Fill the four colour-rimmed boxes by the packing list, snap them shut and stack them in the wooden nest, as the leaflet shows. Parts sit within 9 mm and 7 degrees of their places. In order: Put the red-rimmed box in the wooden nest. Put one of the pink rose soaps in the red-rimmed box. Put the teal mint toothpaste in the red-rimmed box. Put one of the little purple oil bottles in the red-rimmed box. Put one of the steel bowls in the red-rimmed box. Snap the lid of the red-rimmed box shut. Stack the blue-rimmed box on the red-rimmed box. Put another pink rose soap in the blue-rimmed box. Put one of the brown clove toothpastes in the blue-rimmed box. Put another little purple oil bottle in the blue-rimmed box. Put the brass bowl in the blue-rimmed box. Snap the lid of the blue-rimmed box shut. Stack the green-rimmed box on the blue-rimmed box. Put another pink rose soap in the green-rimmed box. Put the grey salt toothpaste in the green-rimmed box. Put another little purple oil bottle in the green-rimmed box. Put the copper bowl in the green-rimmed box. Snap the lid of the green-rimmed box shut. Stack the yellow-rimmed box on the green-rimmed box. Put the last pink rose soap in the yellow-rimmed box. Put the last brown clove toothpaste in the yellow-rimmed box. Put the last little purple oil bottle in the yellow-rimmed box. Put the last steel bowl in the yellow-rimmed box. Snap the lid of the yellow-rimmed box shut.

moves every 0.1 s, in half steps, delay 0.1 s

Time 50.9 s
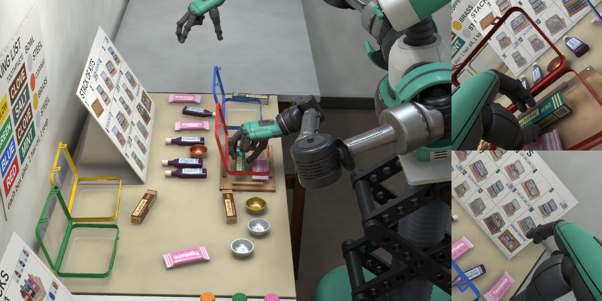C533 R485711730492600497406491467096t515488623i523606624m506606625r490540566l479539560e590686766 L516757649460591492592540497025t515473624i524433626m506433625r490458556l478458551e552709567

L498498498504500504500
L496498498506502508500t500499501i500502500m500502500r500502510l501503508
L494498498508502510500t501496499i499503499m500502499r500502509
L494500496508502510500t501490498i499506499m500505499r500501505l500501504
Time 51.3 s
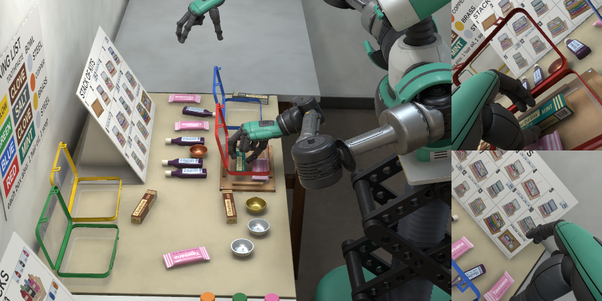C533 R485711730492600497406491467096t515488623i523606624m506606625r490540566l479539560e590686766 L515757649458590494591542497027t515475624i524433626m506433625r490459559l479460553e552709566

L498502498508504514500t500499500i500501500m500501500
L500502498506504518500t499499501i500503501m500504501r500500502l500500501
L498502498504502516500t499500501i500502500e500502500
L498502498502500512500t500497500m500503500
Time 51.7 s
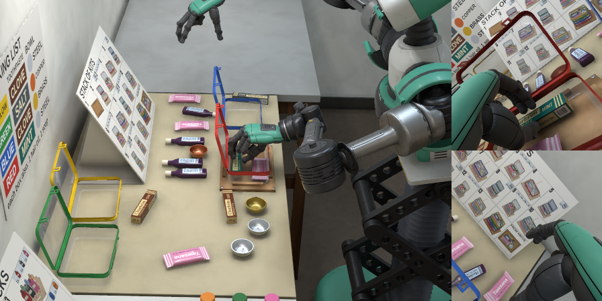C533 R485711730492600497406491467096t515488623i523606624m506606625r490540566l479539560e590686766 L514757648449586500586551498018t515470624i524437626m507436625r490460564l478461558e553710563

L500500500500500508500t501495499i500504499m500503499r500500499
Lt500501500i501500500m500501500r499500500
Lt500499500i500499500m500501500r499500500
L500500500t500495499i500501500m500503499r500500499l500500499
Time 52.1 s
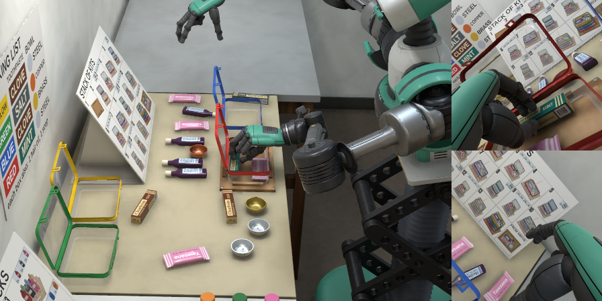C533 R485711730492600497406491467096t515488623i523606624m506606625r490540566l479539560e589686766 L513757648444583501583556498012t515467624i524441625m506440625r490460566l479461559e553711564

Lt501493498i499503499r501500498
L496500500t500497499i500502499m500501499
Lt500503501i500498501m500497501r500500501l501500500
L496498500t499506502i501496501m500496501l501500501
